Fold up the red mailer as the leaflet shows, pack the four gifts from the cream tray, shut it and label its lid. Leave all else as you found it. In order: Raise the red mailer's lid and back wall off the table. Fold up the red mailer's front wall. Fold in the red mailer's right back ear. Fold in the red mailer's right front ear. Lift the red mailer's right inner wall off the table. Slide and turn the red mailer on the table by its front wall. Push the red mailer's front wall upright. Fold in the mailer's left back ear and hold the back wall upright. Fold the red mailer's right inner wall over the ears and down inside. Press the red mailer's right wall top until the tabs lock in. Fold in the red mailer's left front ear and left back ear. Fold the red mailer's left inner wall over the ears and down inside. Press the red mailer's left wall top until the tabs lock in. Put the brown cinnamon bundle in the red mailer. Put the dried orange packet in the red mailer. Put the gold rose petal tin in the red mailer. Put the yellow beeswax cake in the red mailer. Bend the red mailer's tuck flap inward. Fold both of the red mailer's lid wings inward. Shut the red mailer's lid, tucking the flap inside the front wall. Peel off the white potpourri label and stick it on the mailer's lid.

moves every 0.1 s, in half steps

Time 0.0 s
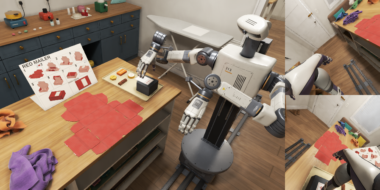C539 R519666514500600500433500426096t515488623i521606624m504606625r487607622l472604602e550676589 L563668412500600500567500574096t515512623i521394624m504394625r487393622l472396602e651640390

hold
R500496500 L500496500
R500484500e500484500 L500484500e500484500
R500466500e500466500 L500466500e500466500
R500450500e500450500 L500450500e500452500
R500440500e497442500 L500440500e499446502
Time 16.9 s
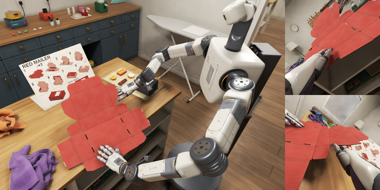C539 R484697480477597491409475466029t555604574i526643597m505653602r483645598l460623585e547660570 L476727390473593525566537434034t557396574i527354594m504341595r483354597l460377585e561638346

R526452451500462500500 Li500506507r500505504
R535462435500468500500e476478485 Lt500500501i500506507m501510512r500502501
R544474416501478498500e470492461 Li500506507m502511513r500502500
R550492406i504501499e469510438 Lm502512513r499501498
R553504403503500500500i505501499e472526423 Lt501500500i500506507m502513514r500503501
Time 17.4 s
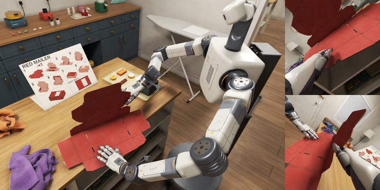C539 R494690463479597487417475451029t556604574i524642598m505653602r483645598l460623585e542657565 L476727390473593526566537434032t556396575i528356596m505343597r482356596l460377585e562638346

R555518407502508501500i506502499e480538411 Lt499500500i499505506m501514515r499502499
R555528407500516500500i506502498e487548399 Lm500515515r500500499
R552538410500524500500i507502498e497552388 Lt498499500i498505505m500516516r500499498
R551546411500530500500i507502497e504552379 Li499506506r500499501
R548554412500534500500i506501498e515552376 Lt498499500
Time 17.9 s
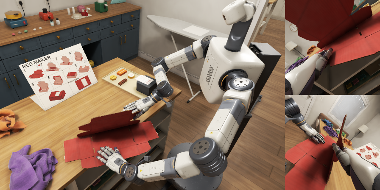C539 R506697444477597491410475465030t556604574i526644597m505653602r483645598l460623585e540668540 L477728391474593525566536434028t555396575i526358599m506348604r482356595l460377585e561638346

R545560415500534500500t499501500i506500499e527548375 Lt501500500i500503503m499511511r500500502
R535554435501528498500i505500500e527536402 Lm498511510r500501503
R520534465i504498502 Li500502502m498510510r500500501
Rt500500501 Lt499499500i500502501
Rt499500500i502495506 Lt500500499i500501501m497510510
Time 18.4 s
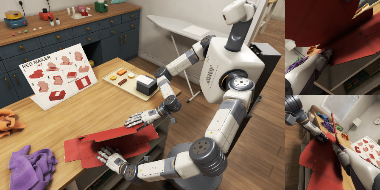C539 R513705431476597495405475482032t557603574i530647592m505653602r483645598l460623585e544675521 L477728391475593525566536433028t556396575i526358598m506348603r482356598l460377585e561637347

Ri501496505 Li501501501m497510510
Rt496501500 Lt497499500m497510509
R495498506500496500500t498501500i500495506 Lt494498501
R478476534500484500500 Lt496499501i501501501m497510509
R462454565501470498500t499501500i500494507 Lt501500500
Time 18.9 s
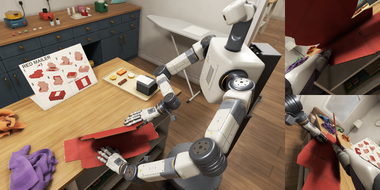C539 R511702435475597494406475476030t556604575i528645594m505653602r483645598l460623585e543674525 L477728390475593525566535433028t552395575i526357597m505347602r482355598l460377585e561637347

R448444584501464498500t501500500i500494507 Lm497509509
R445450587500466497500t499500500i500495506e480444626 Lt503501500
R439456588500468497500t500500499e492440625 Li502501501
R439464588500474497500t499500499i501498502e502442616
R441474589500482500500t499501499i501499501e514452603 Lt501500500
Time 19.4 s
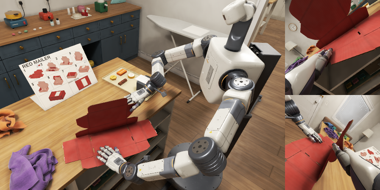C539 R500692454478597488415475454027t556603574i526639602m505653602r483645598l460623585e540662554 L476728391475594525566535433029t555396575i527357597m504347602r482355597l460377585e561637347

R447486592500490500500i501502498e521460592
R458498588t497501500i501501499 Lt501500500
R475508584498504499500t498501500i501501499 Lt497499500r501500500
R501514581498510499500t498501501i501501499
R525516580500514500500i501502498 Lt501500500
